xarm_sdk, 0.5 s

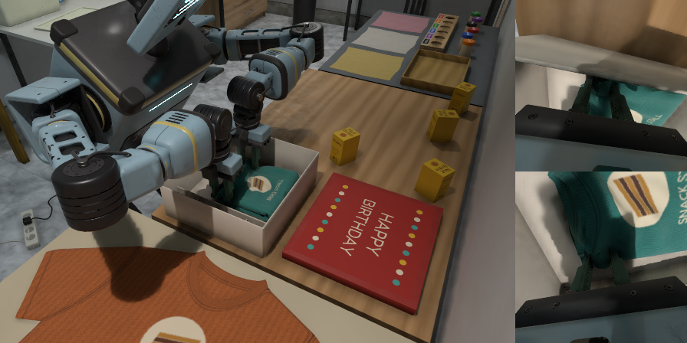R 396 -93 30, 4 3 -100, 100 0 4, 30. L 391 41 32, 4 -3 -100, 100 1 4, 30. Base. Camera 827 -659 683, -39 67 -64, 86 50 0
right.set_servo_cartesian([395.7, -92.6, 30.5, 177.7, -1.8, 90.1])
right.set_gripper_position(229)
left.set_servo_cartesian([391.5, 41.4, 31.8, 178.0, 1.9, 90.6])
left.set_gripper_position(234)
base.move(0.0, 0.0, 0.0)

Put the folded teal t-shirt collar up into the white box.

right.set_servo_cartesian([387.9, -93.0, 30.3, 177.7, -1.8, 90.0])
right.set_gripper_position(343)
left.set_servo_cartesian([383.5, 41.3, 31.4, 178.4, 2.2, 90.6])
left.set_gripper_position(348)
base.move(0.0, 0.2, 0.0)
